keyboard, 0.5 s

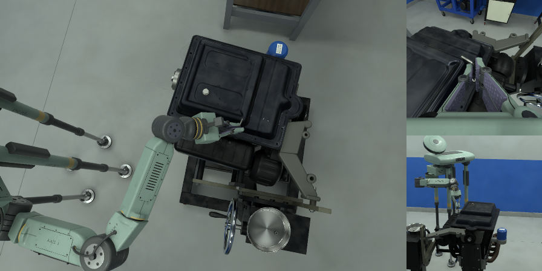R 101 855 170, 80 59 12, 15 0 -99, 4. Camera 1885, 0 99 17, 100 0 0

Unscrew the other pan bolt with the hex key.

> w5 e38 x4
